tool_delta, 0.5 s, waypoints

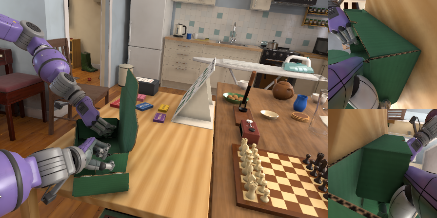R -102 405 581, 80 44 41, -41 -9 91, 0, tips 18 38 108, 19 51 108, 7 46 63, -11 43 56. L -166 409 791, 70 60 40, -37 -17 91, 22, tips 16 -33 121, 21 -73 125, 4 -67 124, -12 -70 122. Base. Camera 1230, 4 36 93, 99 -11 0

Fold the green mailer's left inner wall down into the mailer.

R500501500499499500500t503521485i504484486m500499501r500500500 L501497501499499499478t502475491i500519495m500516495r500506500 B500500500
